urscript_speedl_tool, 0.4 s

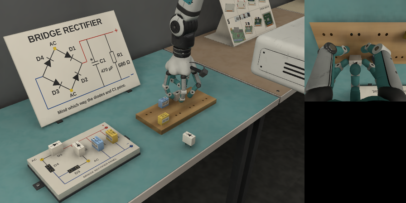R 101 586 997, 0 100 0, -98 -1 19, 41, tips 0 -37 146, 35 -11 147, 16 22 148, 12 -17 93, -26 -9 147. Camera 632, 0 53 85, 100 -1 0

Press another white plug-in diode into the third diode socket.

speedl(in_tool([0.000, 0.000, 0.000, 0.00, 0.00, 0.00]), a=5)
rq_move(217)
set_thumb([0.000, 0.000, 0.000])
set_index([0.000, 0.000, 0.000])
set_middle([-0.012, -0.017, -0.004])
set_ring([0.000, 0.000, 0.000])
set_little([0.016, 0.006, -0.001])
